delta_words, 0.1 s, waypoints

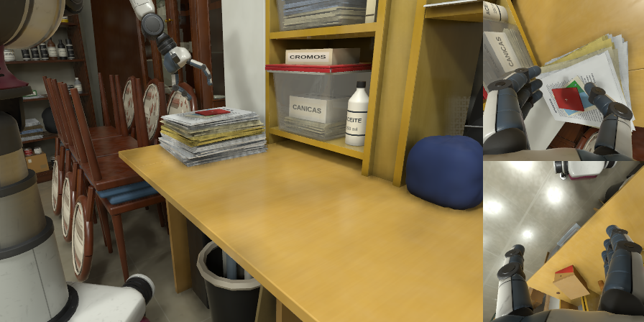R -119 -103 338, 0 100 0, 19 0 98, 126, tips 0 -75 145, 23 74 147, 0 74 147, -23 74 147. L -149 110 1116, 56 83 5, -83 56 -8, 68, tips 0 44 145, 23 -43 147, 0 -42 147, -23 -43 147. Camera 362, -1 32 95, 100 2 0

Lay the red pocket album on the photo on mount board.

done
